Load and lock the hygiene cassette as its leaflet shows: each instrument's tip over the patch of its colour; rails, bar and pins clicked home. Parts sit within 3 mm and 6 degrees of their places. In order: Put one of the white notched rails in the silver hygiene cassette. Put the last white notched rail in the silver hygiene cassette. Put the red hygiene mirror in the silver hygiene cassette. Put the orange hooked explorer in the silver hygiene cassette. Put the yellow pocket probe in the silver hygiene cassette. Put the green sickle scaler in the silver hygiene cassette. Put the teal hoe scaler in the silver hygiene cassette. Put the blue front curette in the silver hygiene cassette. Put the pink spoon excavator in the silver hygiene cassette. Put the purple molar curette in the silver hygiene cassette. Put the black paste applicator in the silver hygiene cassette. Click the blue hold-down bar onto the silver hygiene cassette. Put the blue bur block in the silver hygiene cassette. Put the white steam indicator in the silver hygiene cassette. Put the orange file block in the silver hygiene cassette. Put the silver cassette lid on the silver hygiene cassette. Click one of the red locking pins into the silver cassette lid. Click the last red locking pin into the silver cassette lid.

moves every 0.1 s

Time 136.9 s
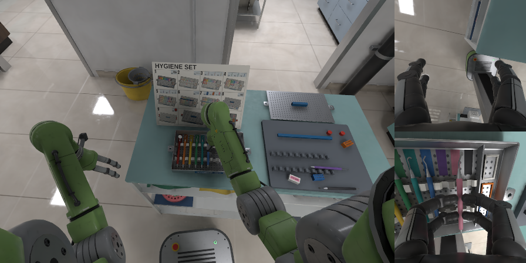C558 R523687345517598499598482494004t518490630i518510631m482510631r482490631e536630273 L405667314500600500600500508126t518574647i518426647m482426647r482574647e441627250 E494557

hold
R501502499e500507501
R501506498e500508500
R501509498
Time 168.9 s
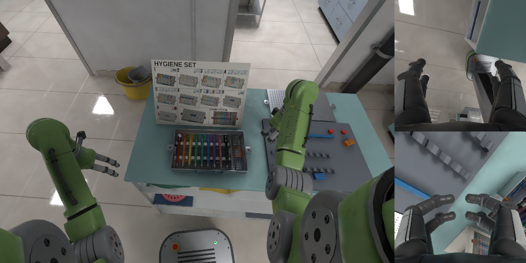C558 R578676354493600494416491447017t518483631i518517631m482517630r482483630e557629286 L405664314500600500600500508126t518574647i518426647m482426647r482574647e440624250 E494557

R526499505502539498500
R526499504501539498500
R526499505500539498500
R525500505500540498500
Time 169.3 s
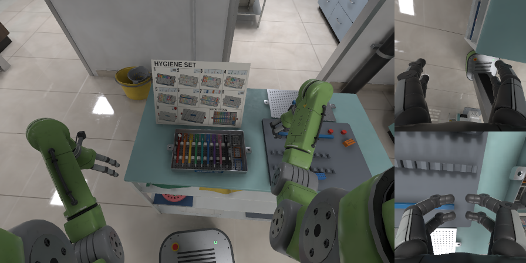C558 R589676356494600499400494501017t518483631i518517631m482517630r482483630e561630289 L405664314500600500600500508126t518574647i518426647m482426647r482574647e440624250 E494557

R525499505501540498500
R525499504501540498500
R525499504500539498500
R525499505499539498500
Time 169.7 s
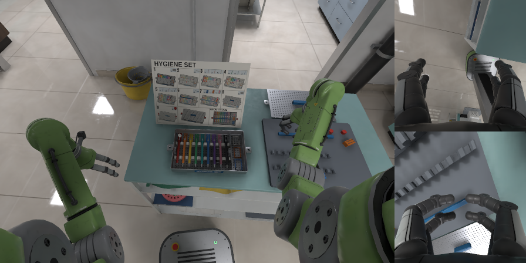C558 R601676359496600501421496561017t518483631i518517631m482517630r482483630e566629291 L405664314500600500600500508126t518574647i518426647m482426647r482574647e440624250 E494557

R525499505499539498500
R525499505500539498500
R525499505500540499500
R524498505499539499500
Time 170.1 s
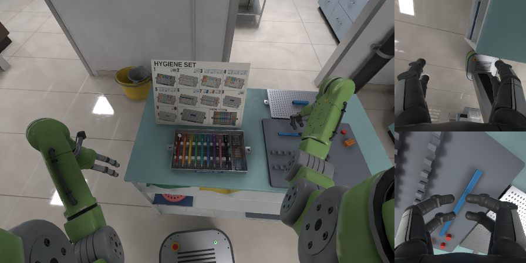C558 R612677361499600501467499594017t518483631i518517631m482517630r482483630e572626295 L405664314500600500600500508126t518574647i518426647m482426647r482574647e440624249 E494557

R522498504499534499500
R518498503500529499500
R514499502500522499500
R509499501500515499500
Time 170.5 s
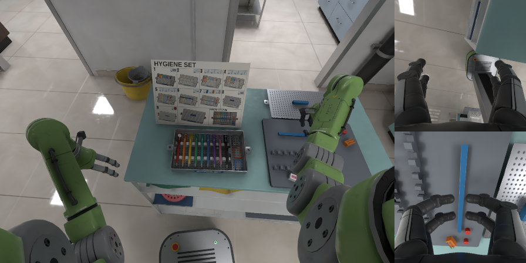C558 R619676363499600500502500600017t518483631i518517631m482517630r482483630e576622299 L405664314500600500600500508126t518574647i518426647m482426647r482574647e440624249 E494557

R504498500500508499500
hold
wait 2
R499499499
hold
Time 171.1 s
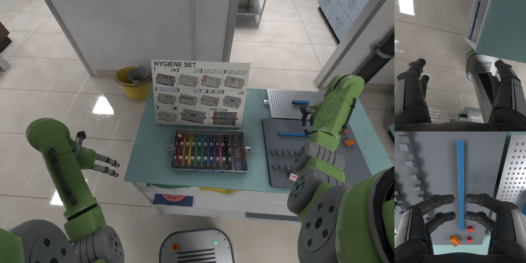C558 R620676363500600500509500600017t518483631i518517631m482517630r482483630e577621299 L405664314500600500600500508126t518574647i518426647m482426647r482574647e440624249 E494557

R498499499
hold
hold
hold
B501503500
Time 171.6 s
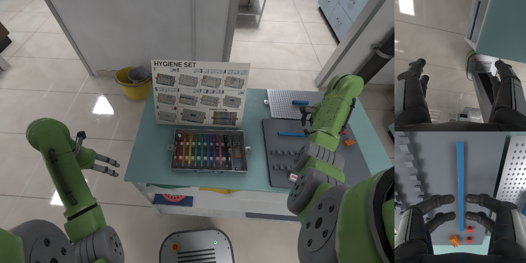C558 R620676363500600500509500600017t518483631i518517631m482517630r482483630e577622299 L405664314500600500600500508126t518574647i518426647m482426647r482574647e440624250 E494557

B503513500
B506522499
B506522499
B503512500
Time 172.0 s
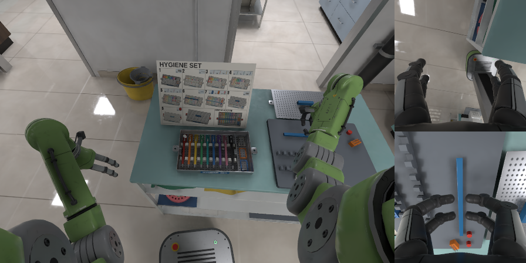C558 R619676363500600500509500600017t518483631i518517631m482517630r482483630e576622300 L404664314500600500600500508126t518574647i518426647m482426647r482574647e439625250 E494557

hold
hold
hold
hold
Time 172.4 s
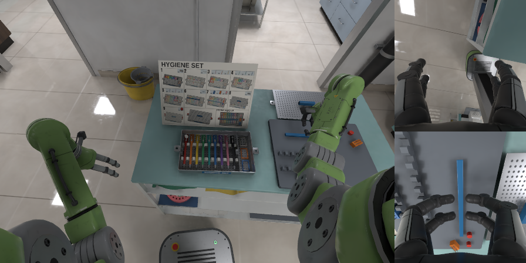C558 R620676363500600500509500600017t518483631i518517631m482517630r482483630e577622299 L405664314500600500600500507126t518574647i518426647m482426647r482574647e440624249 E494557

hold
hold
hold
hold
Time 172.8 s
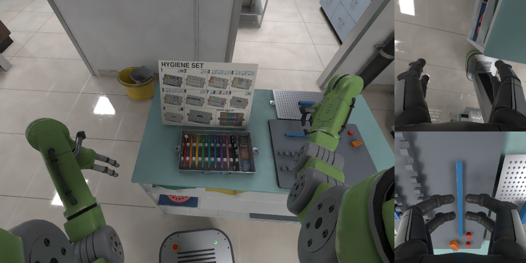C558 R620676363500600499509500600017t518483631i518517631m482517630r482483630e578622299 L405664314500600500600500508126t518574647i518426647m482426647r482574647e441624249 E494557

hold
hold
R501504499
R500507499
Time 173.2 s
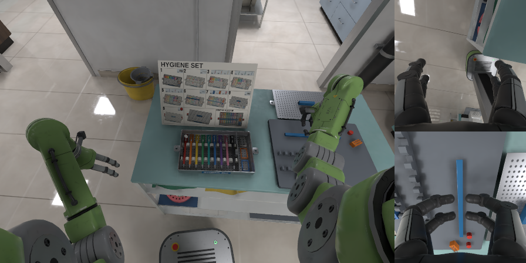C558 R620678363500600500509501600017t518483631i518517631m482517630r482483630e576622300 L404664314500600500600500508126t518574647i518426647m482426647r482574647e439624250 E494557

R499509499
R499509498501500500500
R500508498
R500507498
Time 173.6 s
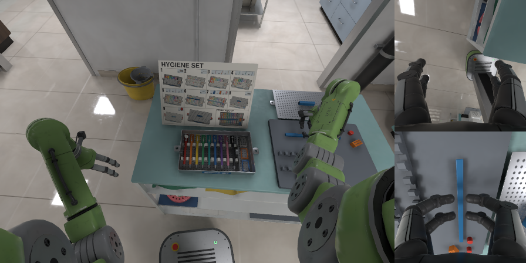C558 R620682363500600500509500600017t518483631i518517631m482517630r482483630e577622299 L405664314500600500600500508126t518574647i518426647m482426647r482574647e440624249 E494557

R500504499
R499502499
R500500499
hold
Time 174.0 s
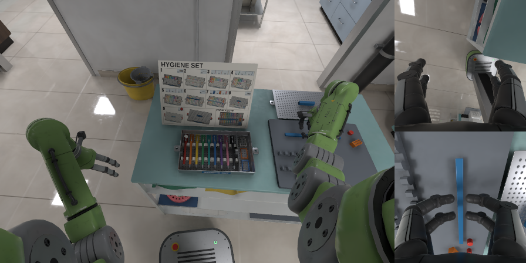C558 R620683363500600500509500600017t518483631i518517631m482517630r482483630e577623299 L405664314500600500600500508126t518574647i518426647m482426647r482574647e440624250 E494557

hold
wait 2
R503500498
R508501498
R513502498
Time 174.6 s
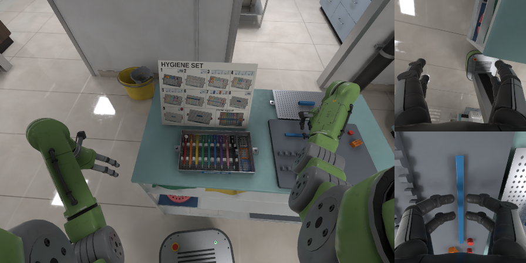C558 R621683363500600500509500600017t518483631i518517631m482517630r482483630e578622299 L405664314500600500600500508126t518574647i518426647m482426647r482574647e440624250 E494557

R517503498
R520505497
R520506498
R514509498
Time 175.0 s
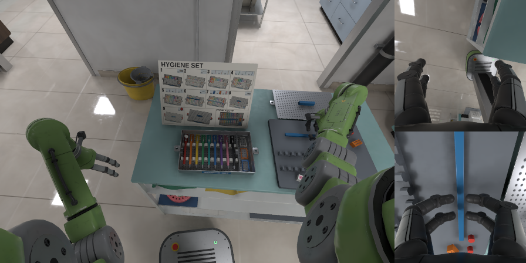C558 R629685362500600500509500600017t518483631i518517631m482517630r482483630e583617301 L405664314500600500600500508126t518574647i518426647m482426647r482574647e440624249 E494557

R506511499
R501510498
R499506498
R499502499
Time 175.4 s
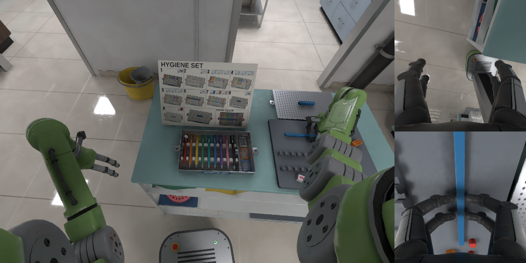C558 R632690362500600500509500600017t518483631i518517631m482517630r482483630e584616301 L405664314500600500600500508126t518574647i518426647m482426647r482574647e440624249 E494557

hold
hold
Rt500504500i500497500m500498500r500503500
Rt500506500i500495500m500495500r500505500
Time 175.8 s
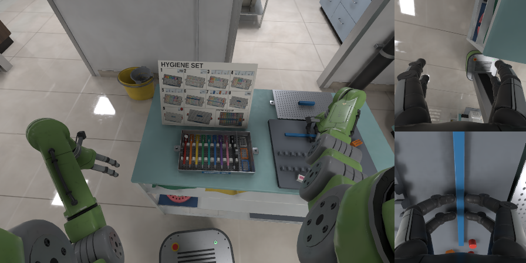C558 R632691362500600500509500600014t518485631i518515631m482516630r482485630e584616302 L405664314500600500600500508126t518574647i518426647m482426647r482574647e440624249 E494557

Ri500495500
Rt500499500i500498500m500495500r500505500
Rt500501498i500496498m500497498r500503498
Rt500506495i500488493m500490493r500511493
Rt500512492i500482488m500483489r500517488
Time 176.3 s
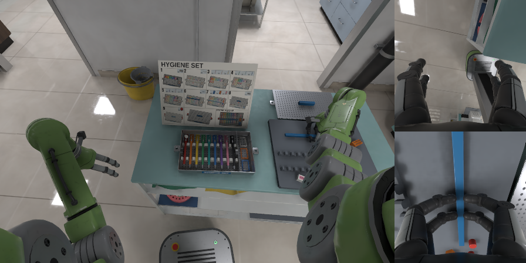C558 R632691362500600500509500600010t518487630i518513631m482513630r482487631e585616302 L405664314500600500600500508126t518574647i518426647m482426647r482574647e440624250 E494557

Rt500512493i500482488m500482489r500519488
Rm500482489
hold
hold
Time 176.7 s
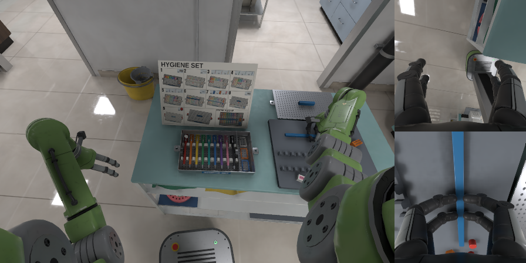C558 R632691362500600500509500600009t518488630i518512630m482513630r482488630e584616301 L405664314500600500600500508126t518574647i518426647m482426647r482574647e440624249 E494557

hold
hold
hold
R499498499
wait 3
R499490499
R498481499
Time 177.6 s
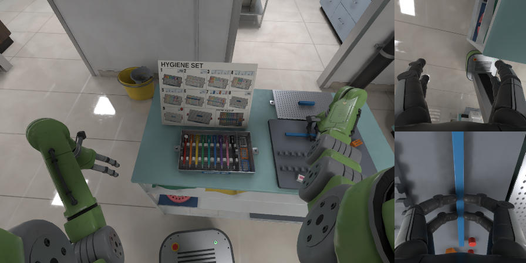C558 R632688362500600500509500600009t518488630i518512630m482513630r482488630e584616301 L405664314500600500600500508126t518574647i518426647m482426647r482574647e440624249 E494557

R491470498
R481467495
R464472493
R447484490
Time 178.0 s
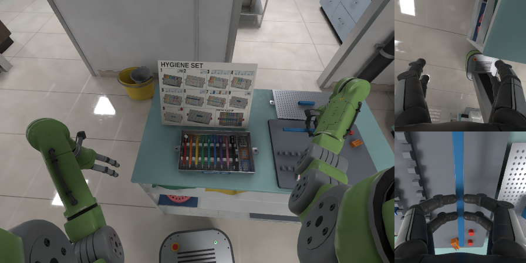C558 R624677361500600501509499600009t518488630i518512630m482513630r482488630e578622298 L405664314500600500600500508126t518574647i518426647m482426647r482574647e440624249 E494557

R438494489
R436498489
R436500489498499501500
R436500489
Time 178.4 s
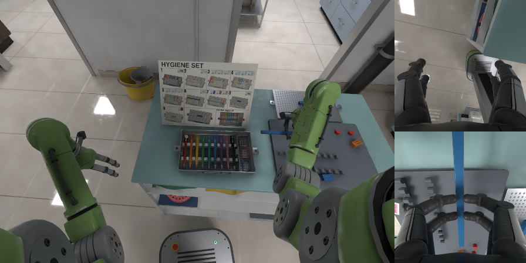C558 R599676357501600501509499600009t518488630i518512630m482513630r482488630e564632290 L405664314500600500600500508126t518574647i518426647m482426647r482574647e440624250 E494557

R437500489
R437500488
R436500488500499501500
R436500488
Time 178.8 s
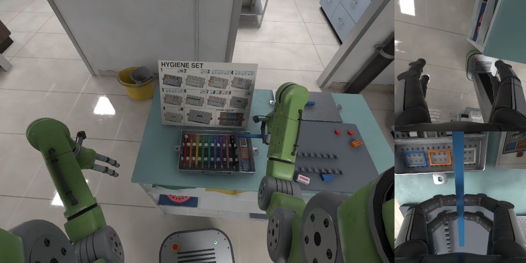C558 R572676353501600501508499600009t518488630i518512630m482513630r482488630e552637282 L405664314500600500600500508126t518574647i518426647m482426647r482574647e440624250 E494557

R436500489
R436500489
R436501489499499501500
R437501489
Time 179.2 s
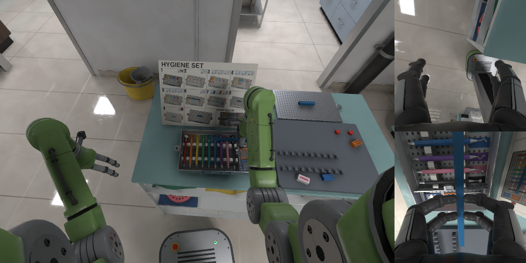C558 R542676349500600500507500600009t518488630i518512630m482513630r482488630e544640277 L405664314500600500600500508126t518574647i518426647m482426647r482574647e440624250 E494557

R437500488
R438500488
R443502489
R451506491500499501500
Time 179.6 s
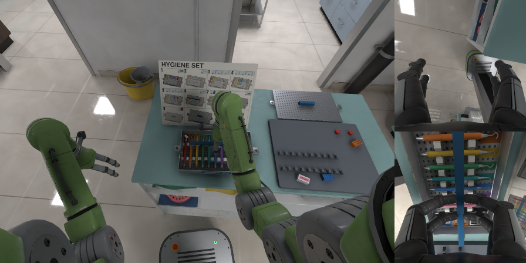C558 R518677346501600500507500600009t518488630i518512630m482513630r482488630e537641276 L405664314500600500600500508126t518574647i518426647m482426647r482574647e440624250 E494557

R466511494
R480514496
R492513497
R498508498
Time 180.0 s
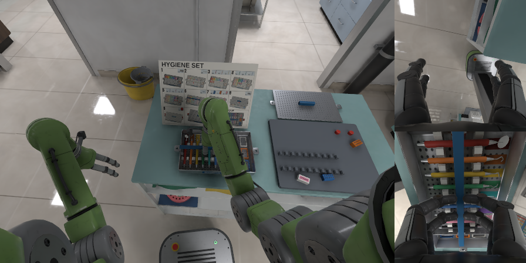C558 R510682344500600500506500600009t518488630i518512630m482513630r482488630e534642275 L405664314500600500600500508126t518574647i518426647m482426647r482574647e441624250 E494557

R501504499t500511494i500481488m500482488r500519487
R501502499
R501501499
hold
hold
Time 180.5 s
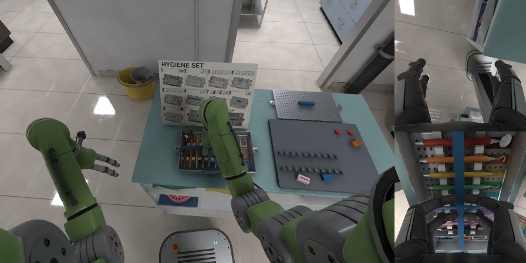C558 R510683344500600500506500600008t518488630i518512630m482513630r482488630e535643275 L405664314500600500600500508126t518574647i518426647m482426647r482574647e441624250 E494557

hold
hold
R502500499
hold
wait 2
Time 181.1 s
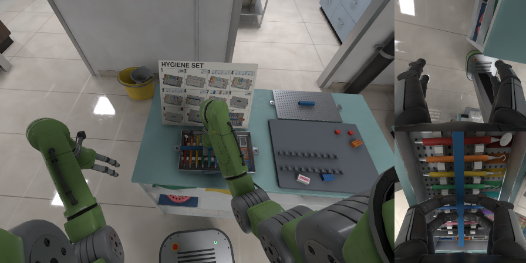C558 R510683344500600500506500600008t518488630i518512630m482513630r482488630e535643275 L405664314500600500600500508126t518574647i518426647m482426647r482574647e440624250 E494557

R502503499501500500500
R503506499503500500500
R502509499
R501510499
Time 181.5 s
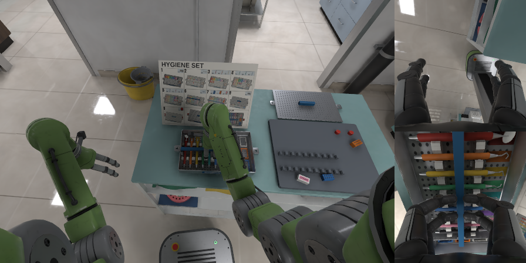C558 R511686345500600502506498600008t518488630i518512630m482513630r482488630e535644273 L405664314500600500600500508126t518574647i518426647m482426647r482574647e440624250 E494557

R501508499
R501506499
hold
hold
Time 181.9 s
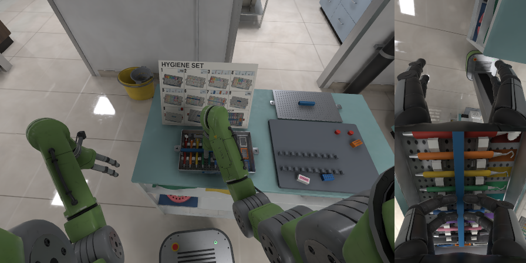C558 R511689344500600502506498600008t518488630i518513630m482513630r482488630e536644272 L405664314500600500600500508126t518574647i518426647m482426647r482574647e440624250 E494557

hold
R500501499
R500503499
R500504499
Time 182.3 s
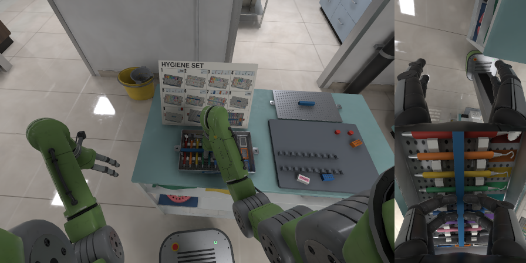C558 R511689345499600503506498600009t518488630i518513630m482513630r482488630e536644272 L405664314500600500600500508126t518574647i518426647m482426647r482574647e440625250 E494557

R501506499
R501508499
R501510499
R501511499t500511492r500519488
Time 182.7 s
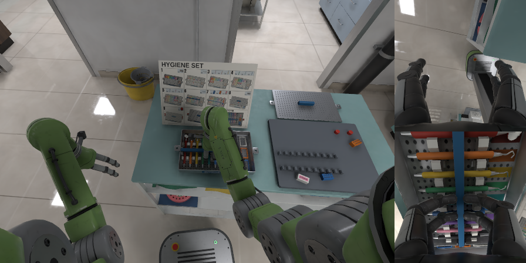C558 R511690346499600503506497600009t518488629i518513630m482513629r482488629e536645273 L405664315500600500600500508126t518574647i518426647m482426647r482574647e440625251 E494557

R500500501500500500500
R500500500
hold
hold
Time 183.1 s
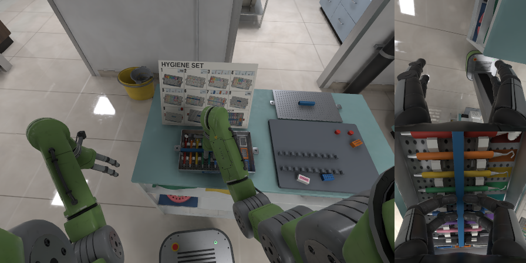C558 R511689345499600503506497600009t518488629i518512630m482513630r482487630e536644272 L405664314500600500600500508126t518574647i518426647m482426647r482574647e440624250 E494557

hold
hold
R500500499499500500500
hold
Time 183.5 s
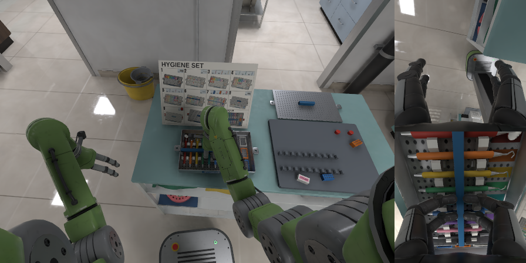C558 R511689345499600502506498600009t518488629i518512630m482513630r482488630e536644272 L405664314500600500600500508126t518574647i518426647m482426647r482574647e440624250 E494557

Rt500509495i500485491m500486492r500515492
Rt500503499i500495498m500495498r500506498
Rt500499500i500501500m500501500r500499500
Rt500498500
Rt500498500i500502500m500502500r500498500
Rt500497500i500502500m500502500r500498500
Rt500497500i500503500m500504500r500496500
